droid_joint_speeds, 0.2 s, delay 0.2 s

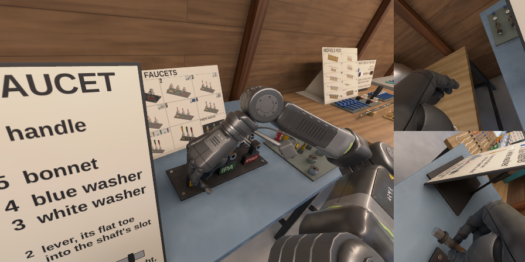R joints 125 99 -93 135 123 -74 -46, 297 -285 108, 20 -1 -98, 14 99 2, 0, tips 16 38 124, 16 60 126, 7 45 63, -10 43 56, -22 42 51. L joints 112 69 -48 132 97 -110 61, 340 269 237, 0 0 -100, -100 0 0, 96, tips 15 12 123, 21 -106 124, 4 -106 125, -13 -107 122, -28 -104 102. Torso joints 196. Base. Head -45 29. Camera 129 -64 438, 55 -61 -57, -69 -71 10

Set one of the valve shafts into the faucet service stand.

[-0.06, 0.05, -0.04, -0.10, -0.05, 0.01, -0.14, 1.00, 0.000, 0.000, 0.000, 0.000, 0.000, 0.000, 0.000, 0.000, 0.000, 0.000, 0.000, 0.000, 0.000, 0.000, 0.000, 0.01, 0.00, 0.00, 0.00, 0.01, 0.00, 0.00, 0.00, 0.000, 0.000, 0.000, 0.000, 0.000, 0.000, 0.000, 0.000, 0.000, 0.000, 0.000, 0.000, 0.000, 0.000, 0.000, 0.000, 0.000, 0.000, 0.00, 0.00, 0.00]
